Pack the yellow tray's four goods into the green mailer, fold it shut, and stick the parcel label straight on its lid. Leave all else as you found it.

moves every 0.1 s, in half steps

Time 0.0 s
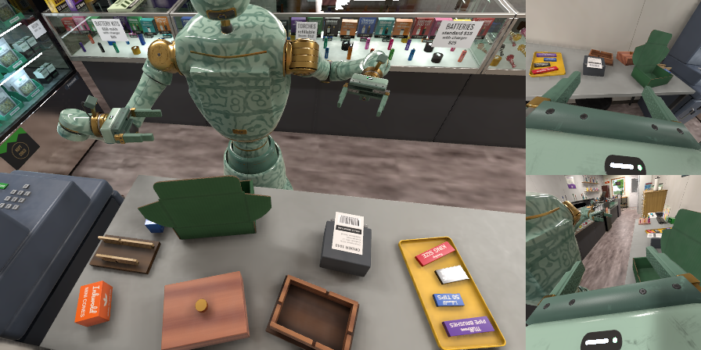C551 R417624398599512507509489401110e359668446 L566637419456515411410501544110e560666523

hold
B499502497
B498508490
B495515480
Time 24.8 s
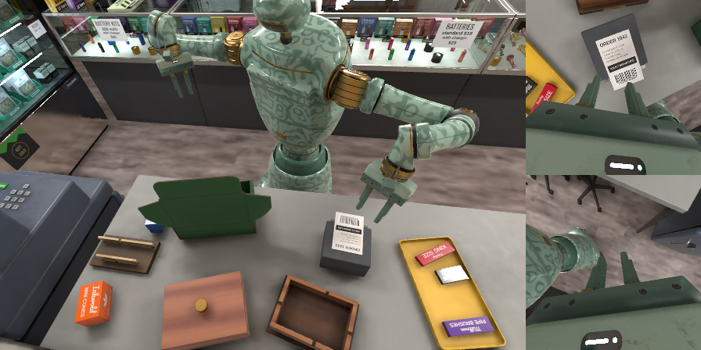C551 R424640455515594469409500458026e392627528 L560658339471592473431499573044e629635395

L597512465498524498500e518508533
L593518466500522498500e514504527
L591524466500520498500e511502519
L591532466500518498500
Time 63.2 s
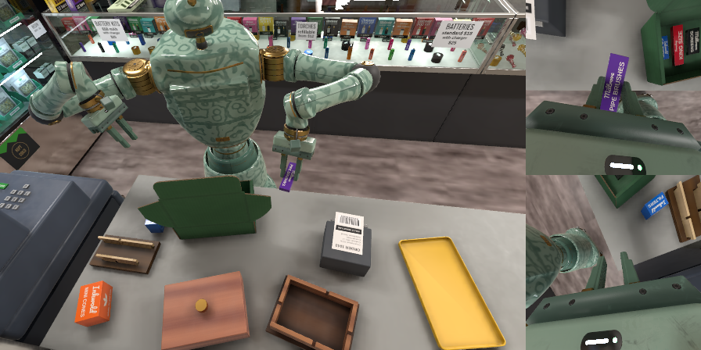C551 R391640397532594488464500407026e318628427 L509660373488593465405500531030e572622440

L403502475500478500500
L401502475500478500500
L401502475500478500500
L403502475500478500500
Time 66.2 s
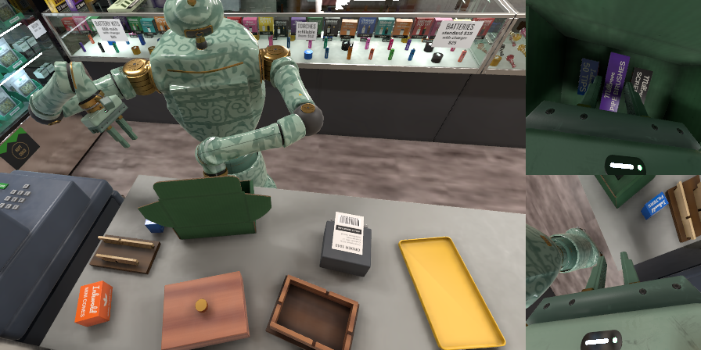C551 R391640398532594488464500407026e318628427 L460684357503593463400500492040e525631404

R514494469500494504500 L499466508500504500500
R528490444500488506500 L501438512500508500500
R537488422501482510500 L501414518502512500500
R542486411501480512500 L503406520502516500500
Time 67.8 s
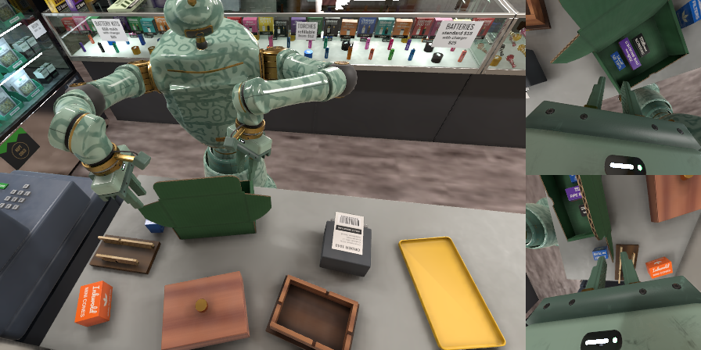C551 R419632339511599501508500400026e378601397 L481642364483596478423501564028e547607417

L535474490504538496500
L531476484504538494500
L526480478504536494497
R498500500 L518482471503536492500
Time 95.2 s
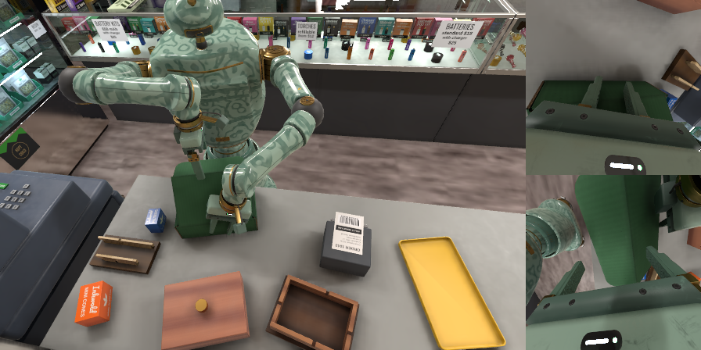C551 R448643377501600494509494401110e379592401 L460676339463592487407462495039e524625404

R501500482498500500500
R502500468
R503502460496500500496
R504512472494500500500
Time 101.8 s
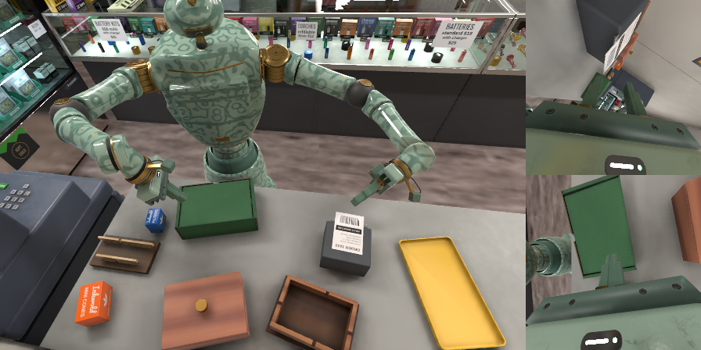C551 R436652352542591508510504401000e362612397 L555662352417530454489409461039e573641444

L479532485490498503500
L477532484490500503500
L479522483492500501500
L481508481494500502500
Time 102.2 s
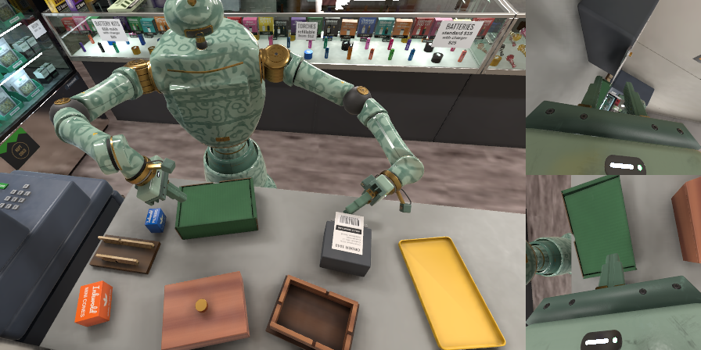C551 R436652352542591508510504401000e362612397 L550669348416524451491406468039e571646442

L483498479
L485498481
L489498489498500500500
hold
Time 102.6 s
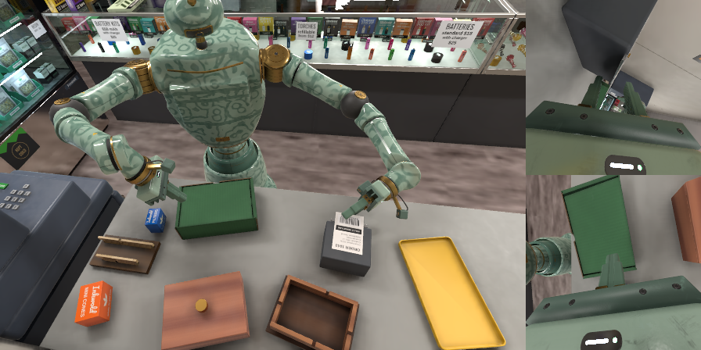C551 R436652352542591508510504401000e362612397 L546669344416522451492405470039e569647438

hold
L500498500500500500461
L500498500
hold
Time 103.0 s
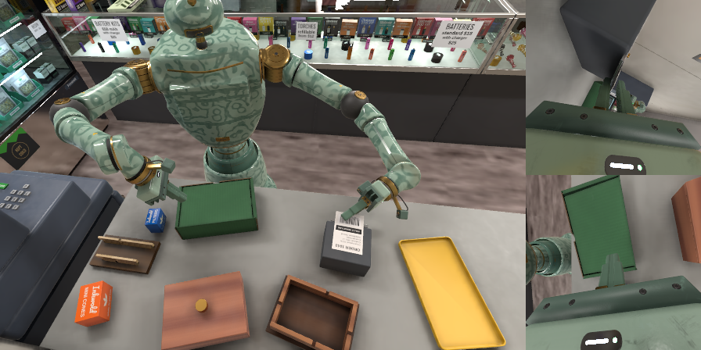C551 R436652352542591508510504401000e362612397 L547669344416523451491405471004e568647438

hold
hold
hold
L500482502506500500500
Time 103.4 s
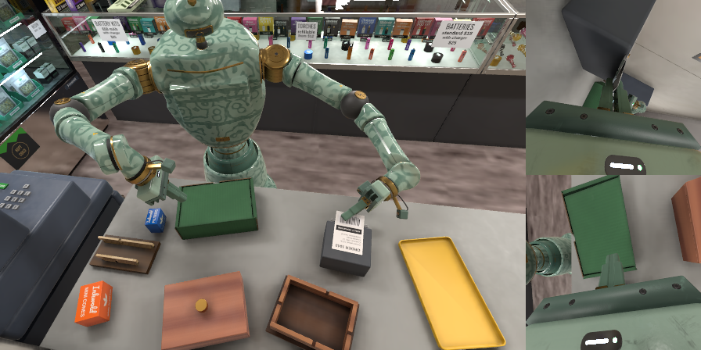C551 R436652352542591508510504401000e362612397 L547669344416522450492404472004e569647439

L498464500508500499500
L498436504510500499500
L493410510512500499500
L477404514516498497500
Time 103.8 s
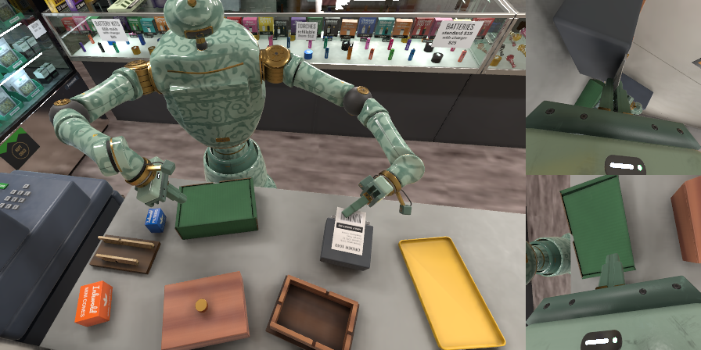C551 R436652351542591508510504401000e362612397 L546660343417529452490408462003e570641439

L455412517520496497500
R498498504 L429422519518496499500
L408440522516494499500
L400458525518492499500
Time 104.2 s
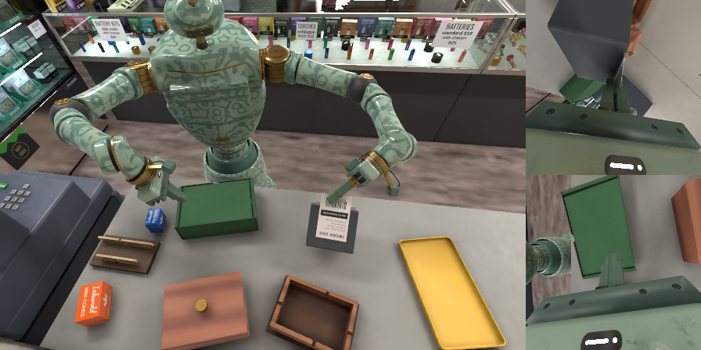C551 R437652351542591508510504401000e362612397 L532649346422544456488420442003e573633442

L402462527514492499500
L402468527506492500500e504482506
L400472527500490502500
L400478527498490504500
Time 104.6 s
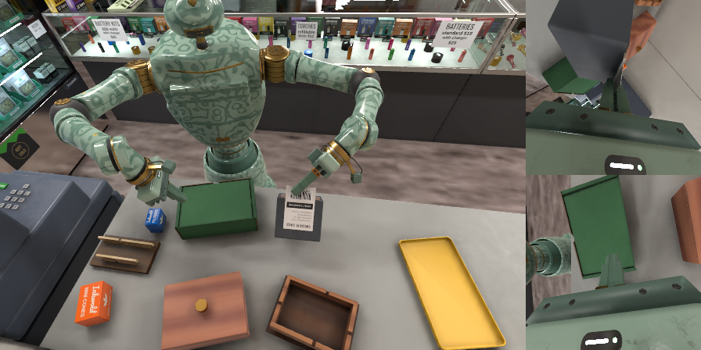C551 R437652351542591508510504401000e362612397 L513645350426550455491427432003e574629443

L400482527496492502500
L400482527494492502500
L402480527492492501500
L400480527494492504500
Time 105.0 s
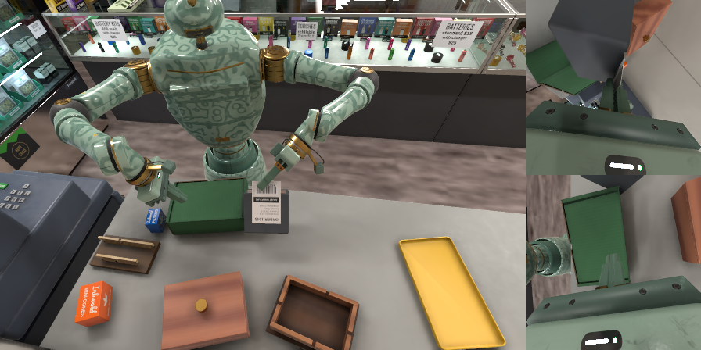C551 R437652351542591508510504401000e362612397 L488645355431551449497427431003e571626438

L398482527494492504500
L398484529494492502500
L402484527494492502500
L408488528494492502500e453490449
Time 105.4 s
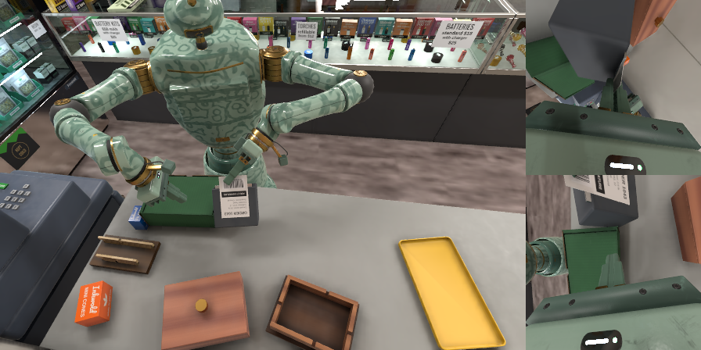C551 R436652351542591508510504401000e362612397 L466644359436551443503427432003e563623427

L420496525494494504500e453496455
L448510521e470510472
L477516516496500502500e487526487
L495510510e496522496
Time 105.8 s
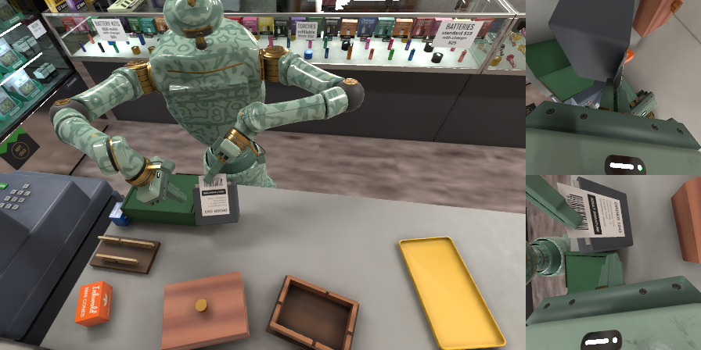C551 R436652352542591508510504401000e362612397 L453648362437550441507427432003e555625420

L500496506494500500500
L500486504
hold
hold
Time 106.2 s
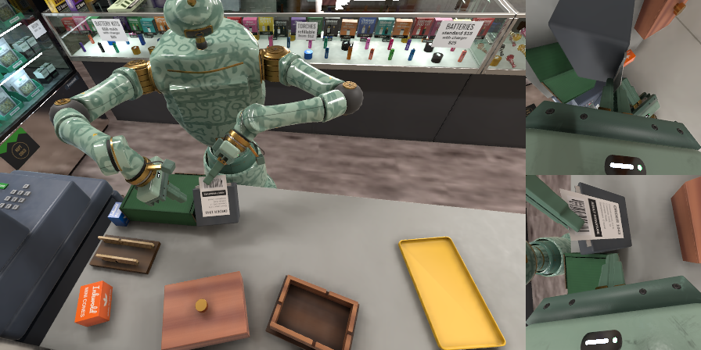C551 R436652351542591508510504401000e362612397 L453649363437551441507427431003e555626419

L514486501
L528486498
L536486494
L541486493492500499500
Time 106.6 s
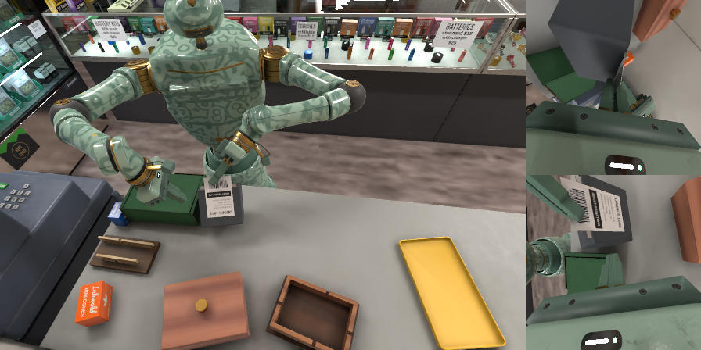C551 R436652351542591508510504401000e362612397 L457649362437551441506428431003e558626422

L549486489490502501500
L559486484490504501500e535496539
L567488481490506499500e537490543
L569486481490506499500
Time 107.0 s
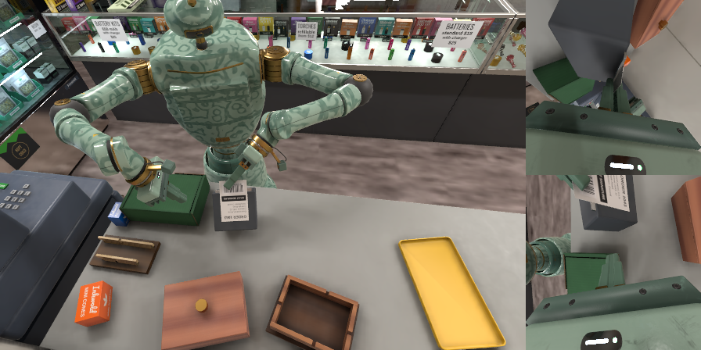C551 R436652351542591508510504401000e362612397 L469650358434549443504427432003e565626430

L567486481490504499500
L565486480488504499500
L567488481488506499500
L569488481488506499500
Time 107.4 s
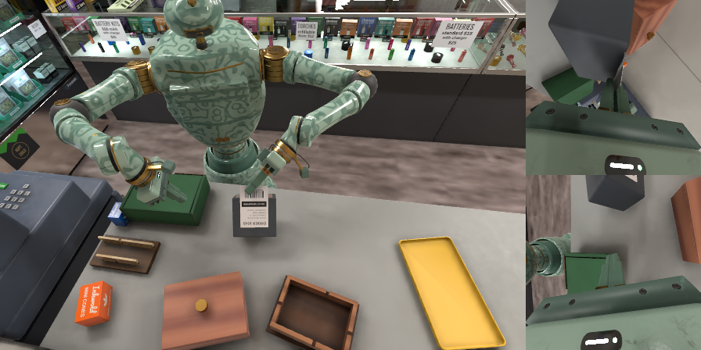C551 R436652351542591508510504401000e362612397 L484650353431548446500425433003e570628437

L567488481488504499500
L565486480488504499500
L565486480488506501500
L565486480488506501500
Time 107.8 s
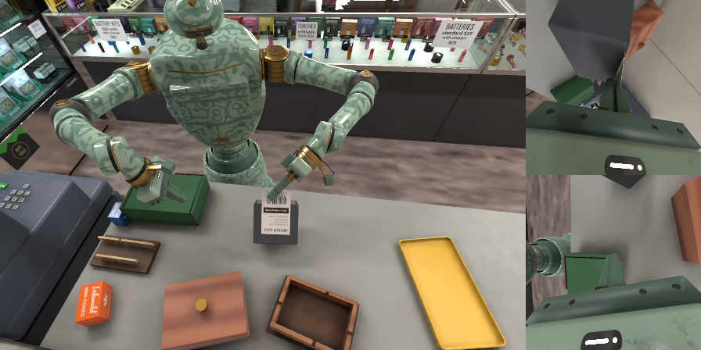C551 R437652351542591508510504401000e362612397 L497651350429547448497424435003e572631441

L565486480490504499500
L565486480490504499500
L563486482488506501500
L563488482488506501500
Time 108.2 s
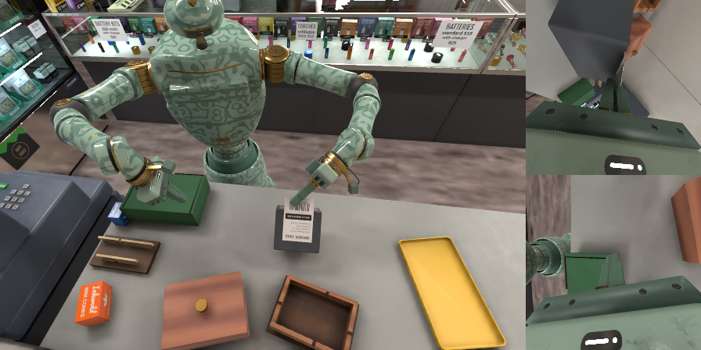C551 R437652351542591508510504401000e362612397 L513651344426546451494423437003e572633441

L563486482488506499500
L563486482488506501500
L563486482488506501500
L564488480488506501500
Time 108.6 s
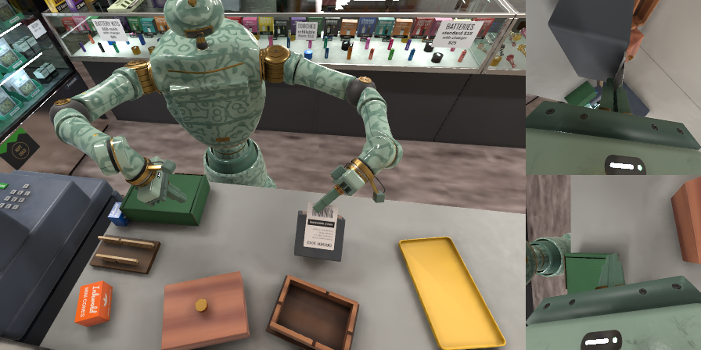C551 R437652351542591508510504401000e362612397 L528652340423545455490421439003e570634437

L564486480488504501500
L557486484488504501500
L545488491490504501500
L528490496490504501500
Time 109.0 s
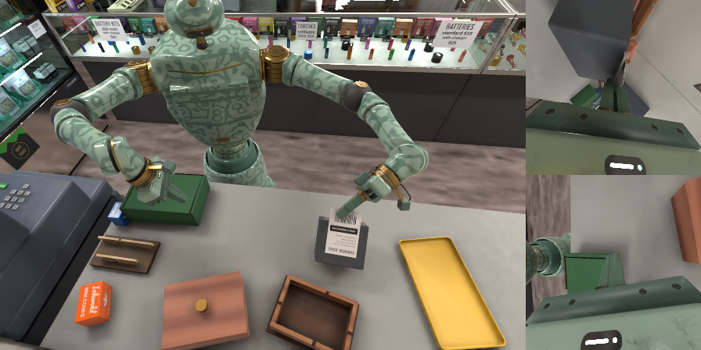C551 R437652351541591508510504401000e362612397 L541652336421544456488420441003e566633431

L514492501490502501500
L504494506
L499496510
L499496510490500503500
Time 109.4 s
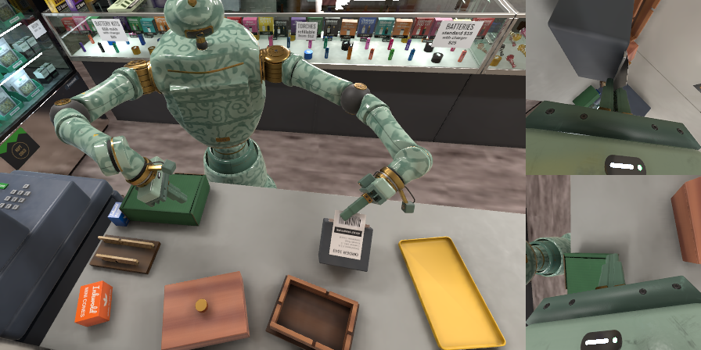C551 R437652351542591508510504401000e362612397 L542654336421543457488420442003e565634430

L503496516486500503500
L504498524484500505500
L506502528484500505500
L506504530484500505500e525510540
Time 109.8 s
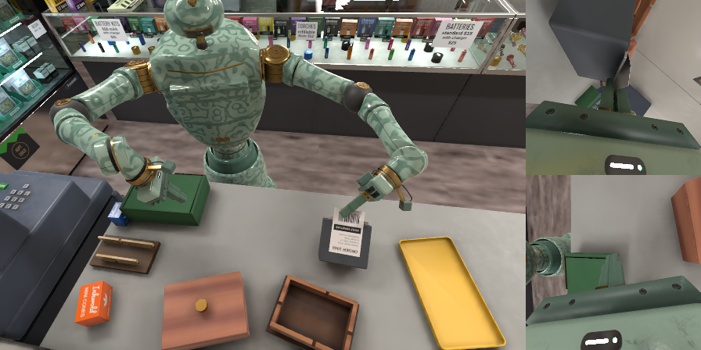C551 R437652351542591508510504401000e362612397 L543656340420538453489415449003e569637436

L506504530486500505500
L508506529488500503500
L506508526488500503500
L505528518490498501500
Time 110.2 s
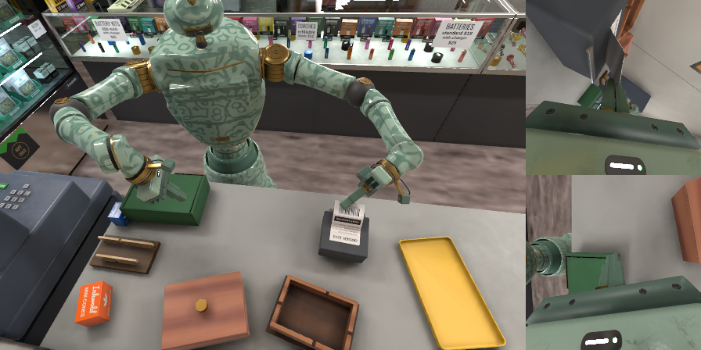C551 R436652352542591507510504401000e362612397 L544657346419531450491409459000e573639443

L504530506490498503500
L502526506490498501500
L498518506492500501500
L498518500492500501500
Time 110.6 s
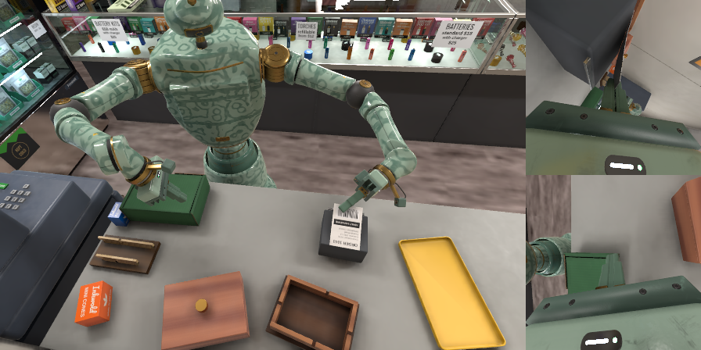C551 R436652352542591508510504401000e362612397 L544662346419526447493406466000e574643446

L498516494494500502500
L497514492
L497514488498500500500
L497514490496500500500
